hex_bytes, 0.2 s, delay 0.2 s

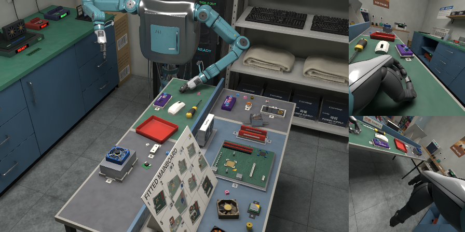R -424 975 2046, 1 100 0, 17 0 -99, 72, tips 15 -12 123, 15 106 124, 6 44 74. L 51 1144 1905, -72 62 32, 40 0 92, 15, tips 18 -26 107, 17 -68 108, 6 -44 74. Base. Camera 1987, 1 58 82, 100 -1 0

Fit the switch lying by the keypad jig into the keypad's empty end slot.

8008008008008008003FA800800800800800800800800800800800800800800800EAA8007BF7F380083A7FD800800800800800800
